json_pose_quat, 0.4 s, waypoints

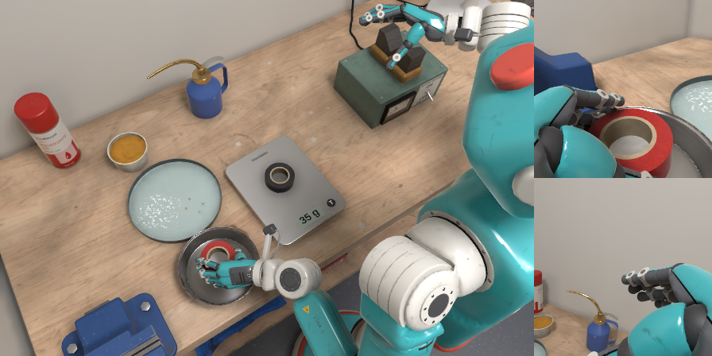R 324 -37 1250, 22 79 -57, 94 -1 35, 63, tips 10 -8 81, 14 69 82, 3 70 83, -8 70 80, -19 69 68. L 268 280 954, 76 0 -65, -12 -98 -14, 58, tips 5 -1 82, 14 -69 82, 2 -69 82, -10 -66 80, -18 -66 68. Camera -7 374 1702, 42 -29 -86, -53 -85 2
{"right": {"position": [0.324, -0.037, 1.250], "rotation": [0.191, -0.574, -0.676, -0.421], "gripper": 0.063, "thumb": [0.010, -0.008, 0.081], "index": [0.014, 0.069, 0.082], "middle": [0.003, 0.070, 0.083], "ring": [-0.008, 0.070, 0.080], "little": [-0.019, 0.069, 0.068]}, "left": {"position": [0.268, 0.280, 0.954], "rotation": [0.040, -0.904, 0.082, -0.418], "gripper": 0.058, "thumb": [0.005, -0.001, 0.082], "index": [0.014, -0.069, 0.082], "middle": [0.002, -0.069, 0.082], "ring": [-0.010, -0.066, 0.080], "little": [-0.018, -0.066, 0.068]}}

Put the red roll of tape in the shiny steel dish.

{"right": {"position": [0.324, -0.036, 1.250]}, "left": {"position": [0.268, 0.281, 0.944], "rotation": [0.040, -0.904, 0.083, -0.418], "gripper": 0.043, "thumb": [0.005, -0.010, 0.083], "middle": [0.003, -0.065, 0.082], "ring": [-0.010, -0.061, 0.080]}}
